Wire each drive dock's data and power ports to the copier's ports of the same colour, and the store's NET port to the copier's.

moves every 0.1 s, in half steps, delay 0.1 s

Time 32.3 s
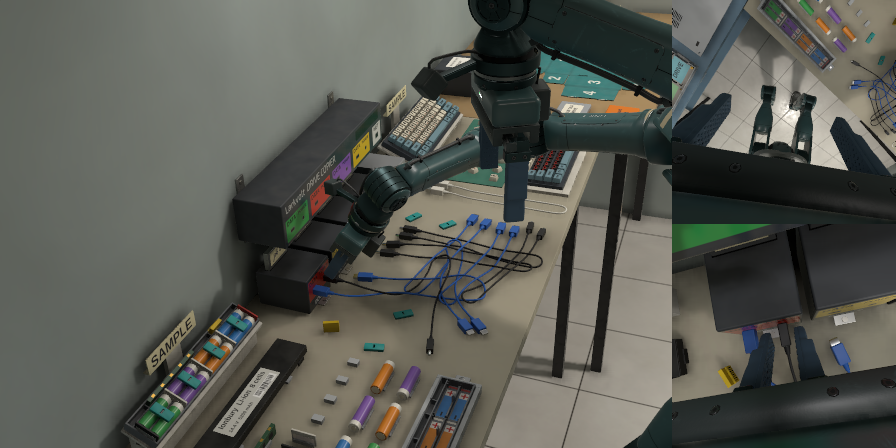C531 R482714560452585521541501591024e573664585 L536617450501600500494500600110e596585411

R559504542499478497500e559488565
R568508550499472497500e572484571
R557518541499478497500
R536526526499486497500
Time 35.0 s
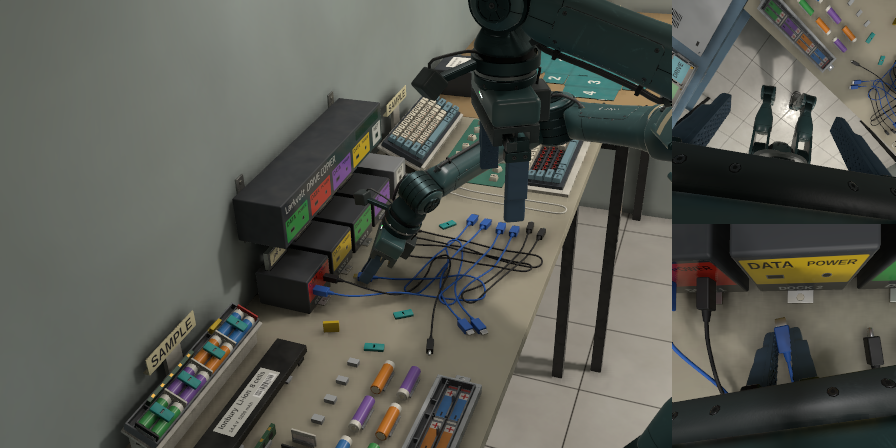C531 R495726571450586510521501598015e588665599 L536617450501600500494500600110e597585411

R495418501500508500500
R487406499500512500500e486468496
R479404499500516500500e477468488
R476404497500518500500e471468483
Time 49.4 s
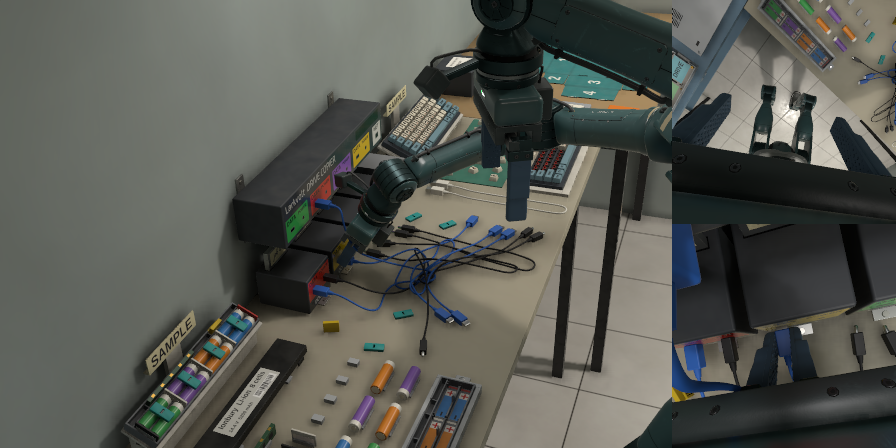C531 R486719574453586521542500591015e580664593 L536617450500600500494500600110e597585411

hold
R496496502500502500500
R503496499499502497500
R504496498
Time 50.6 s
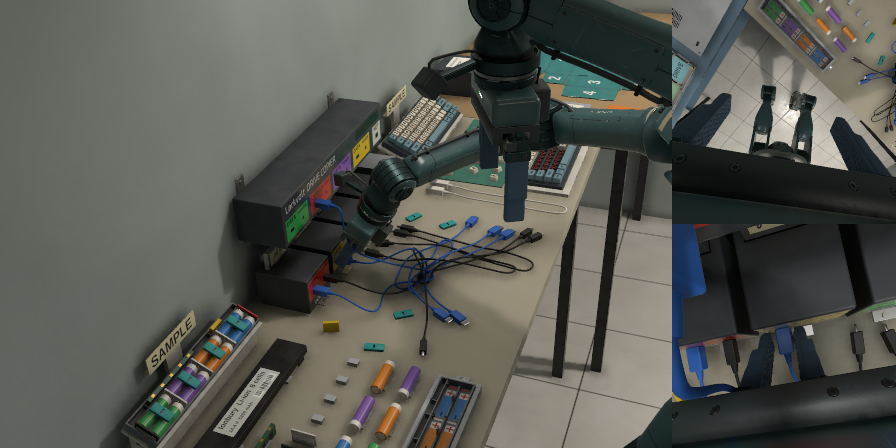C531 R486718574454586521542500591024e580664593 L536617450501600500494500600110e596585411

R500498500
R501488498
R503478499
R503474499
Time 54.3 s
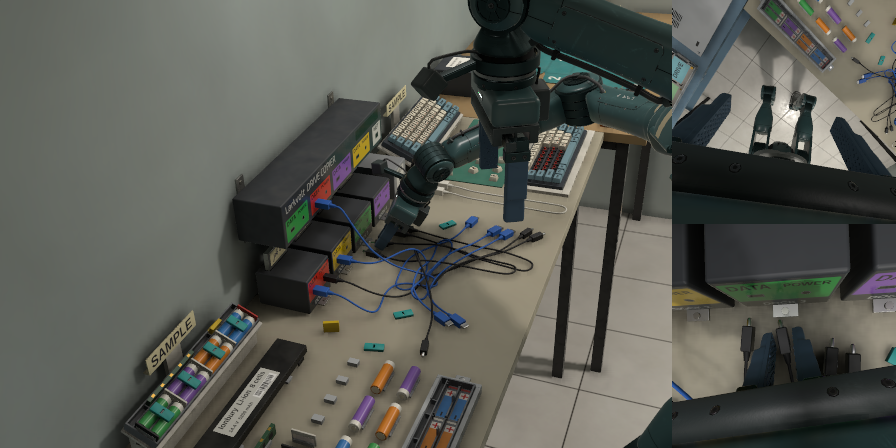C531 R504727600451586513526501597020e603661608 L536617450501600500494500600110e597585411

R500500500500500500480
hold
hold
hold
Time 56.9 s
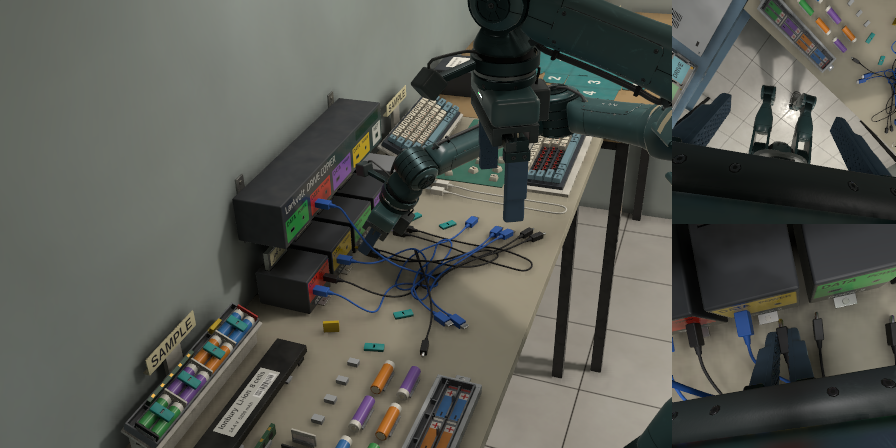C531 R496718581454587520542501591011e589663601 L536617450501600500494500600110e596585411

hold
hold
R492498505501500503500
R483498509
R480500509
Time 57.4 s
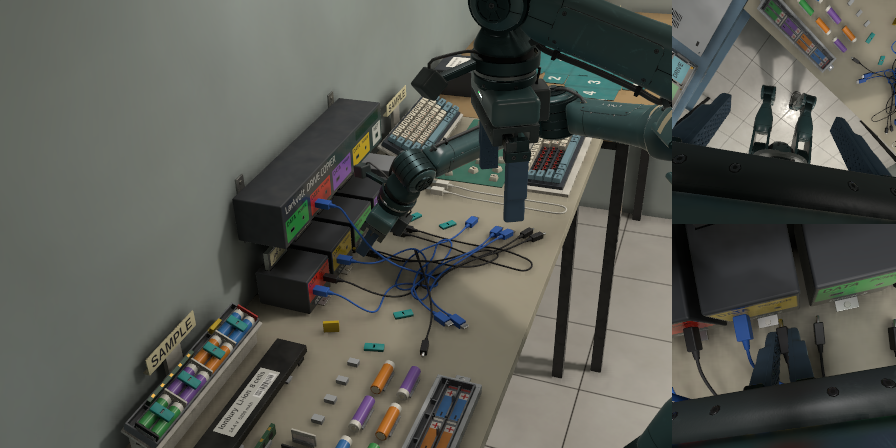C531 R495719582454586521542501591011e589663600 L536617450501600500494500600110e596585411

R482500508
R483498506501500503500
R483498509501500505500
R486498508
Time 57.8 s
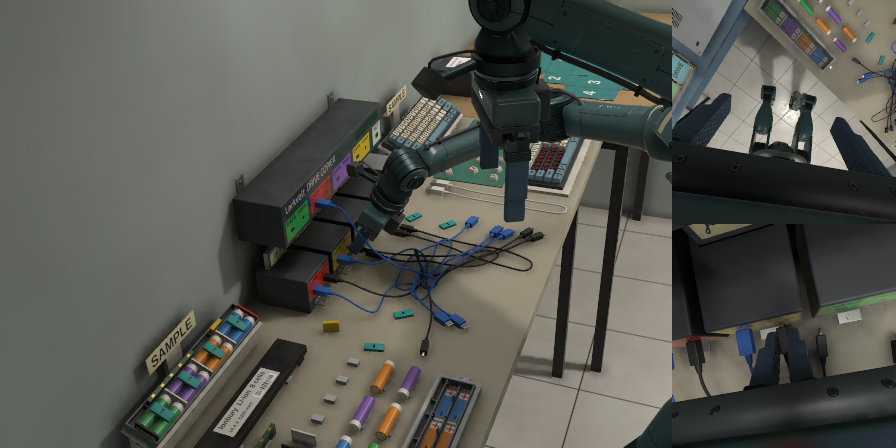C531 R491719583453586521542501591011e587664599 L536617450501600500494500600110e596585411

hold
R492498505
hold
R492498505
R489498507502502504500
R485498510
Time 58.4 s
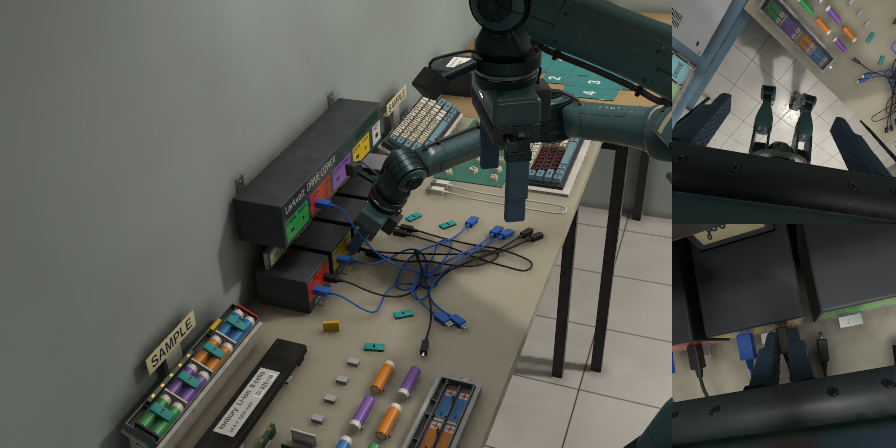C531 R490719584452585521542501591011e587664599 L536617450501600500494500600110e596585411

R482498510501500505500e493496496
R478498513503500507500e493494496
R477498512
hold
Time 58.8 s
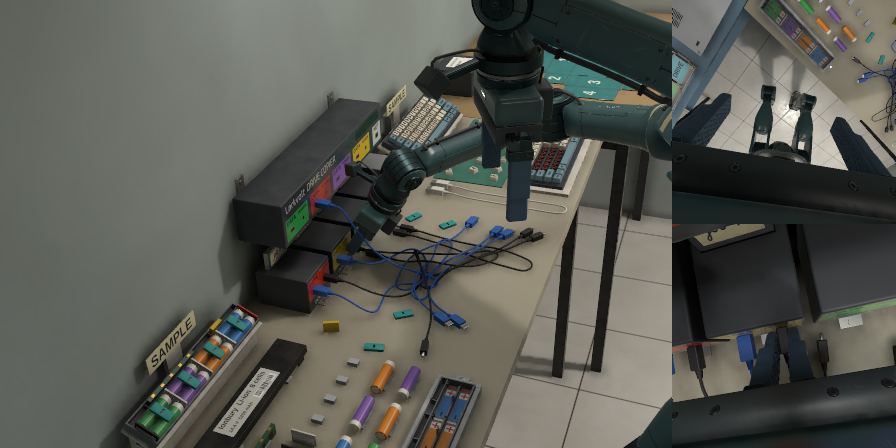C531 R490719584452585521542501591011e586663598 L536616449500600501494499600110e597585411

hold
R485498510501500505500
R491498507501500503500
R498498503499500502500
R502498501500500500500
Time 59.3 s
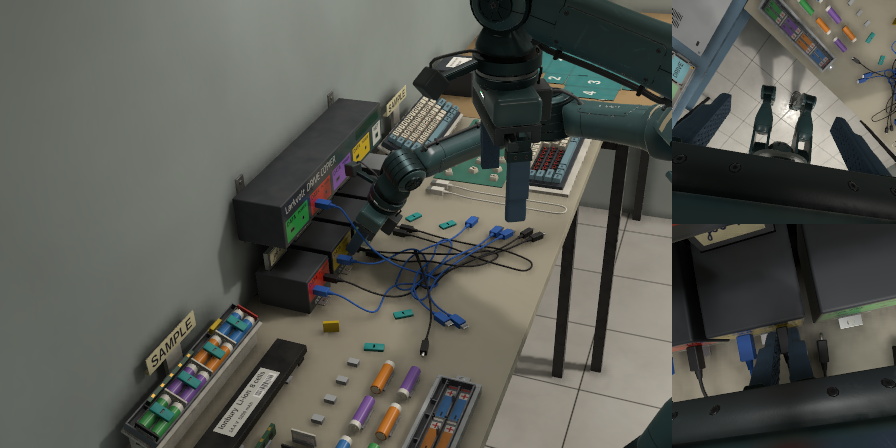C531 R490719584453585521542501591011e586663598 L536617450500600500494500600110e596585411

R503498499
hold
hold
R503498499498502499510
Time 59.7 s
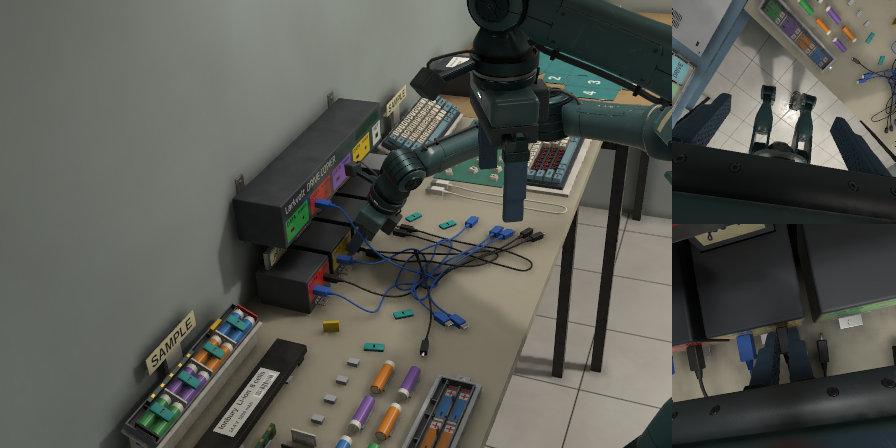C531 R490719584452585521542501591011e587663599 L535617450501600500494500600110e596585411

R503498499498502499509
R503498499500500500500
hold
R500494500
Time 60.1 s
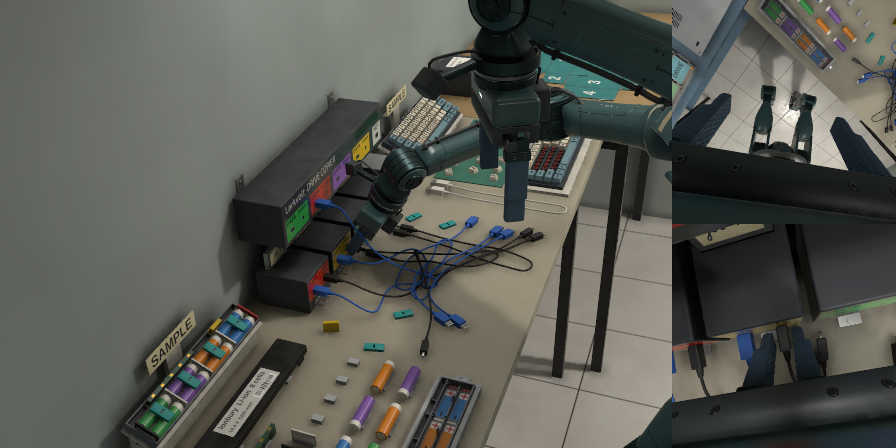C531 R491718584453586521542501591020e587663599 L536617450501600500494500600110e596585411

R503484499
R503476499
R503476499
R511480493500496500500
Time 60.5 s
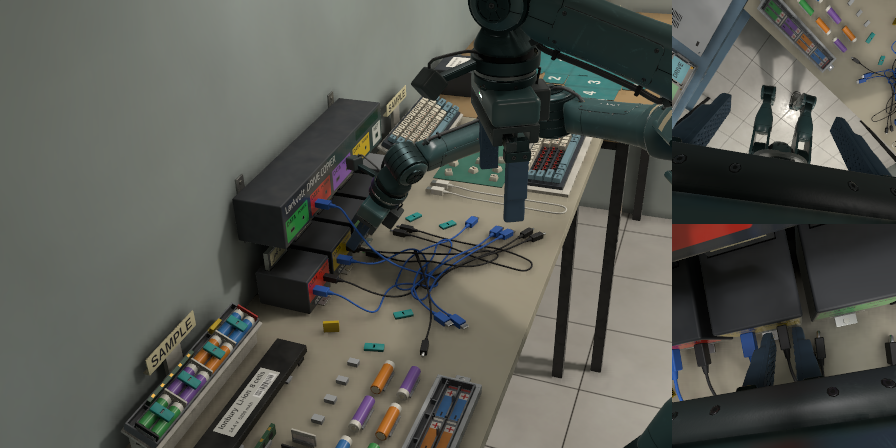C531 R491715584453586521542501591020e587662599 L536617450501600500494500600110e596585411

R527486486500490500500
R542478476500478500500
R551458470500464500500
R544432466500450500500
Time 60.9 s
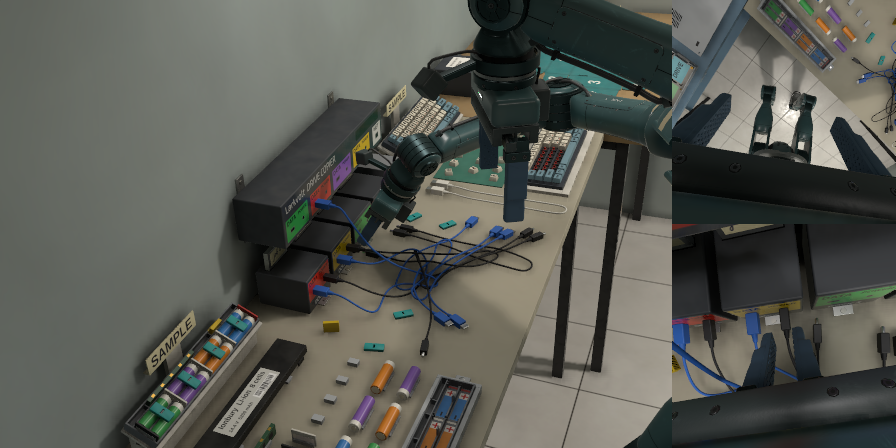C531 R498710580451585516531501595020e592660603 L536617450501600500494500600110e596585411

R525414470500444500500
R514420462500438500500
R512452444500438500500
R517488429501436498500
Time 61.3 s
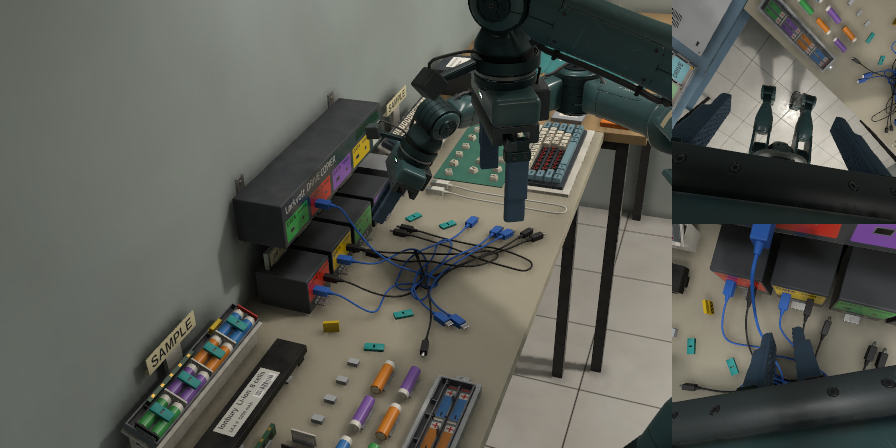C531 R503695572448585495490500600020e599655608 L536617450501600500494500600110e596585411

R521518422501438498500e495502497
R525534419500438500500e491508495
R526540418500438500500e485512491
R526542418500438500500e478516487
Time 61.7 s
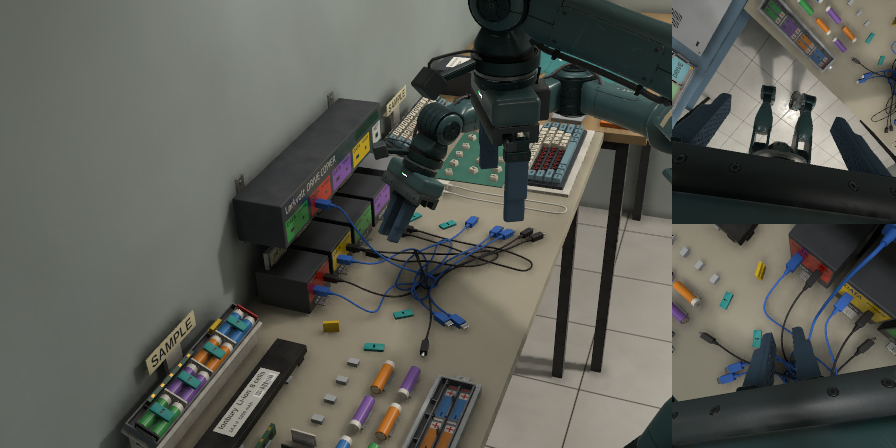C531 R507698555456585473447499585020e598655607 L536617450501600500494500600110e597584411

R526540418500438500500
R528542414500438500500
R531546409501440498500
R531548409501446498500
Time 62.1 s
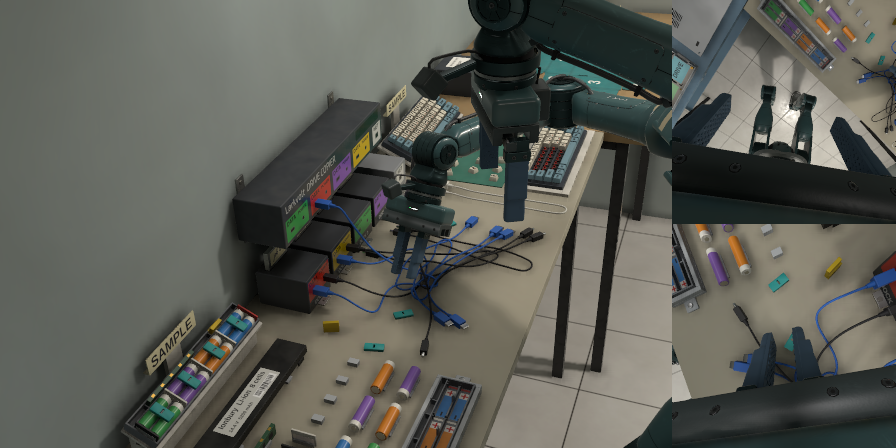C531 R513707537472586457416499554020e593659603 L536617450501600500494500600110e596585411

R528546414500454500500
R524540428500468500500
R515526451500482500500
R507514472
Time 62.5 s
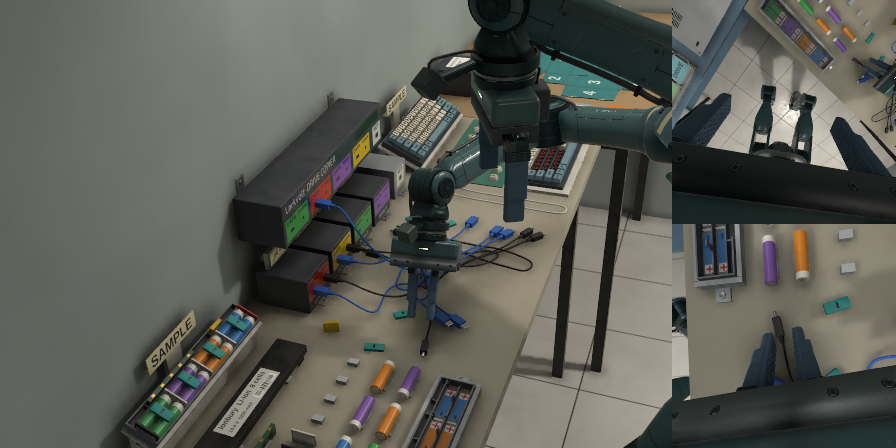C531 R518717520486586451404499526020e584666595 L536617450501600500494500600110e596585411

R503506488
hold
hold
hold
R499516497
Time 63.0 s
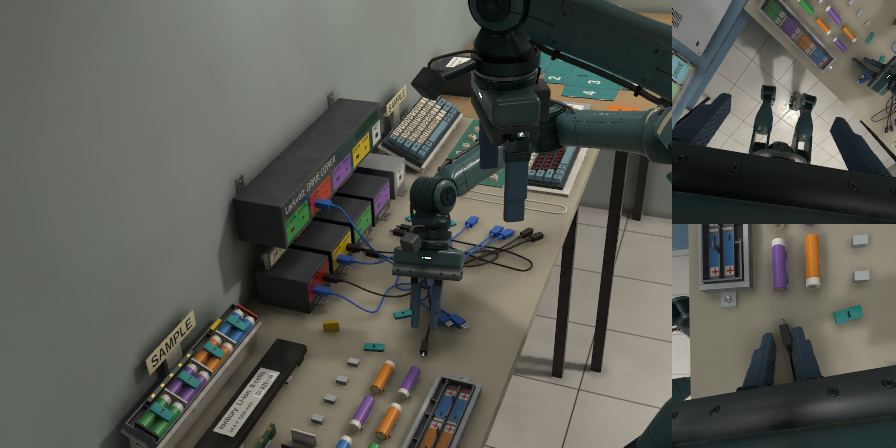C531 R519717518486586451403499526020e583667595 L536617450501600500494500600110e596585411

R498532492502498501500
R499538490e493506491
R500532496e499504497
R500524500
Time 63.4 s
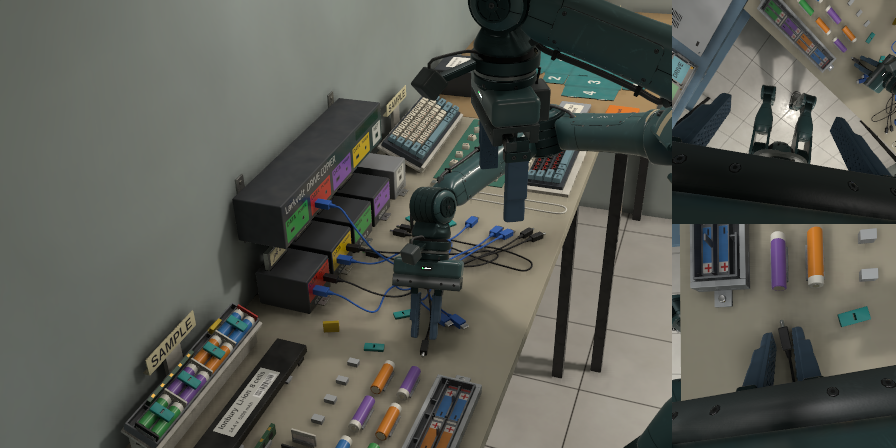C531 R518723517487587452403499525020e582668593 L536617450501600500494500600110e596585411

R500524500
R498514499
hold
hold
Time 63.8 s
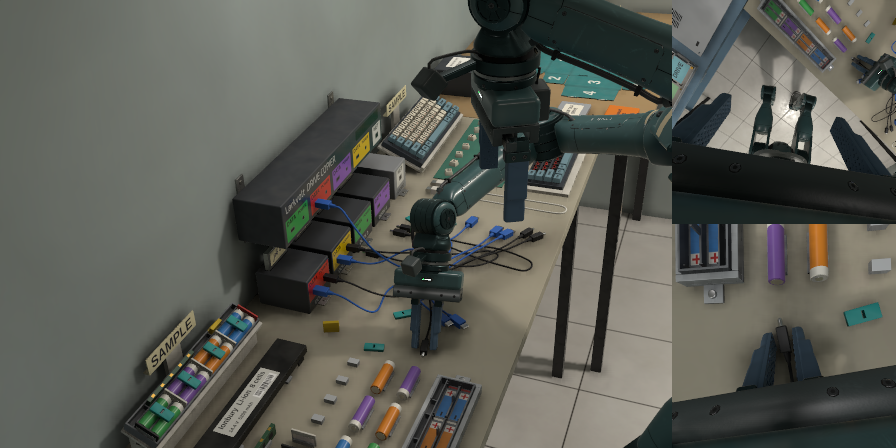C531 R518727517486586452403499525020e582670593 L536617450501600500494500600110e596585411

R500500500500500500480
hold
hold
hold
hold
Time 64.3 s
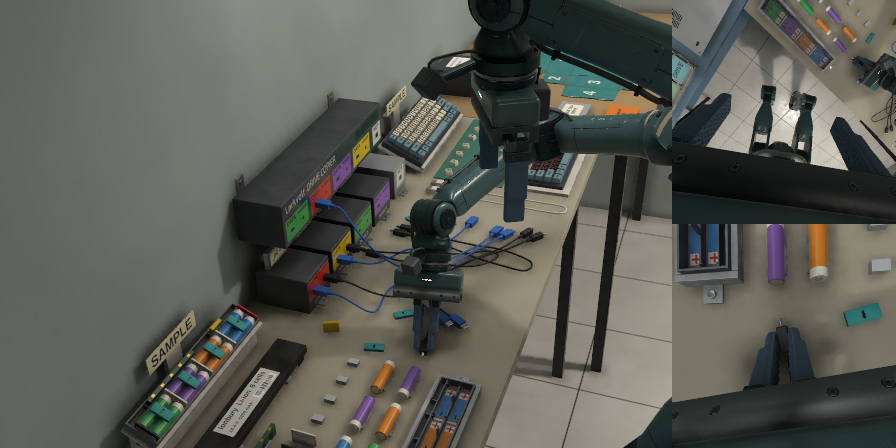C531 R518727517486586452403499525011e582670593 L536617450501600500494500600110e596585411

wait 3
R500482500
R499460502500504500500
R496432502500516500500
R496416507500528500500
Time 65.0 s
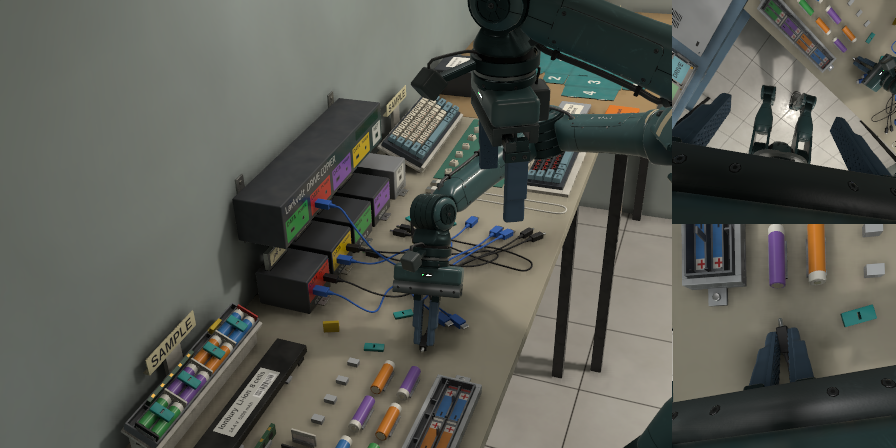C531 R518723517486586452403499526011e582668593 L536617450501600500494500600110e596585411

R486416527500542500500
R476422548498552499500
R467440567498556499500
R462452575500560500500
